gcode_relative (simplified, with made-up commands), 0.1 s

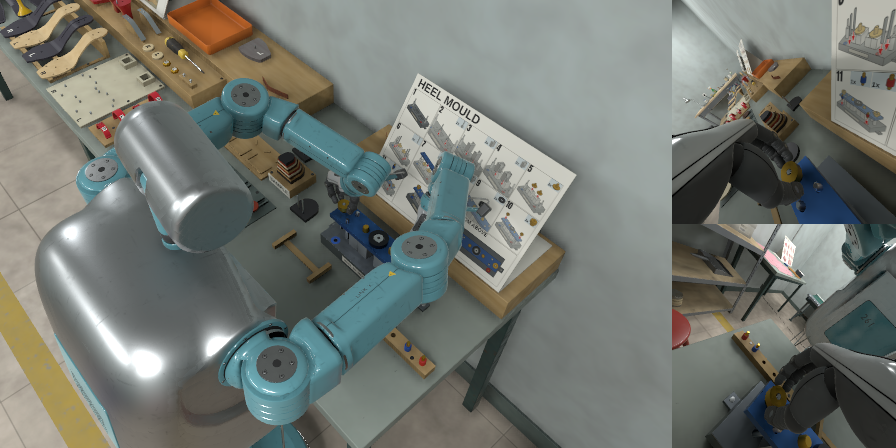R 510 -121 121, -1 1 -100, -99 -15 1, 30, tips 15 24 124, 24 69 125, 7 70 125. L 511 115 122, 0 0 -100, -10 -99 0, 30, tips 15 -24 125, 24 -70 125, 7 -69 125. Base. Camera -103 -566 1176, 41 48 -78, 75 -66 -1

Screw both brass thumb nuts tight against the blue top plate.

T1 G91 G1 X-0.4 Y0.3 Z-0.1 A0.2 B0.2 C-0.5 S25.3
T1 M100 (thumb) 0.9 3.2 0.3
T1 M100 (index) 0.0 -3.6 0.1
T1 M100 (middle) 0.5 -4.6 0.0
T2 G91 G1 X-0.2 Y-0.2 Z-0.7 A0.0 B0.0 C-0.9 S24.7
T2 M100 (thumb) -0.1 -4.6 0.0
T2 M100 (index) 0.0 4.1 0.0
T2 M100 (middle) 0.0 5.0 0.0
